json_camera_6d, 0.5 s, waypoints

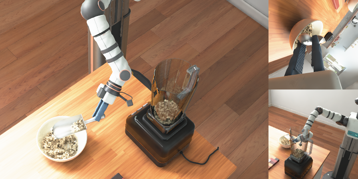R -146 111 1731, -47 87 12, 30 29 -91, 21. Camera 1661, 8 -57 -82
{"arm": {"position": [-0.146, 0.111, 1.731], "rotation": [0.829, 0.389, 0.402, 0.304, 0.289, -0.908], "gripper": 0.021}}

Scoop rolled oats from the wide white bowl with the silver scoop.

{"arm": {"position": [-0.137, 0.124, 1.704], "rotation": [0.941, 0.320, 0.111, -0.014, 0.364, -0.931], "gripper": 0.000}}
